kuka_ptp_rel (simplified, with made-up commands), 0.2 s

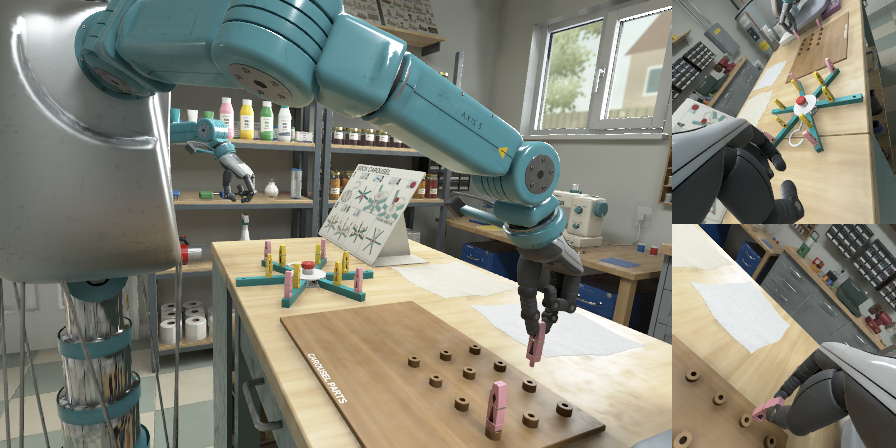R joints 64 85 -85 70 96 -32 -1, 427 -647 103, -3 1 -100, 97 -26 -3, 0, tips 15 37 124, 16 58 125, 6 44 70. L joints 52 60 -61 126 71 -59 0, 377 164 153, 0 0 -100, -50 87 0, 6, tips 17 -31 107, 18 -62 108, 6 -44 74. Torso joints 433. Base. Camera -95 -855 316, 62 76 -19, 78 -62 5

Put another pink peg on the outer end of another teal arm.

R: PTP_REL {A1 2.76, A2 2.25, A3 3.04, A4 5.18, A5 -2.07, A6 -5.22, A7 0.12}
R: SET_middle({middle_x 0.0, middle_y 0.1, middle_z -1.6})
L: PTP_REL {A1 0.03, A2 -0.08, A3 -0.01, A4 -0.12, A5 0.04, A6 -0.03, A7 -0.06}
L: GRIP(6.9)
